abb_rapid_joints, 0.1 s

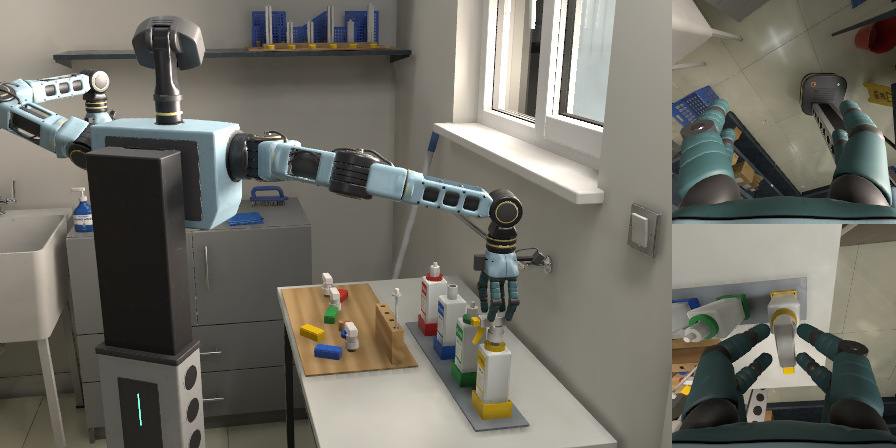R joints 86 123 -105 52 -77 77 -97, 2 -773 244, 0 0 -100, -91 -40 0, 27, tips 19 -22 131, 19 21 131, -19 22 131, -19 -22 131. L joints 29 112 -14 118 114 -95 111, 340 409 436, 0 0 -100, 0 -100 0, 112, tips 19 66 131, 19 -66 131, -19 -66 131, -19 66 131. Torso joints 834. Base. Camera -1424 -888 840, 91 30 -28, 31 -95 0
T_ROB_R: MoveAbsJ [85.7,123.3,-104.6,51.9,-76.7,77.4,-97.1], vmax, fine, tool0;
T_ROB_R: g_MoveTo 26.7;
T_ROB_R: Set_thumb [19.0,-21.7,130.5];
T_ROB_R: Set_index [18.6,21.2,130.9];
T_ROB_R: Set_middle [-18.6,21.9,130.8];
T_ROB_R: Set_ring [-18.6,-21.6,130.6];
T_ROB_L: MoveAbsJ [28.6,111.7,-14.0,117.8,114.4,-94.8,110.8], vmax, fine, tool0;
T_ROB_L: g_MoveTo 111.7;
T_ROB_L: Set_thumb [18.6,66.1,131.0];
T_ROB_L: Set_index [18.6,-66.1,131.0];
T_ROB_L: Set_middle [-18.6,-66.1,131.0];
T_ROB_L: Set_ring [-18.6,66.1,131.0];
Set_torso [834.5];
Set_base [0.0,0.0,0.0];

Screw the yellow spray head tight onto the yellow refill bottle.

T_ROB_R: MoveAbsJ [87.6,122.5,-107.4,50.7,-76.5,76.1,-102.9], vmax, fine, tool0;
T_ROB_R: g_MoveTo 20.1;
T_ROB_R: Set_thumb [19.0,-17.7,130.5];
T_ROB_R: Set_index [18.6,16.2,130.9];
T_ROB_R: Set_middle [-18.6,17.9,130.8];
T_ROB_R: Set_ring [-18.6,-17.6,130.6];
T_ROB_L: MoveAbsJ [28.6,111.7,-14.1,117.8,114.4,-94.8,110.8], vmax, fine, tool0;
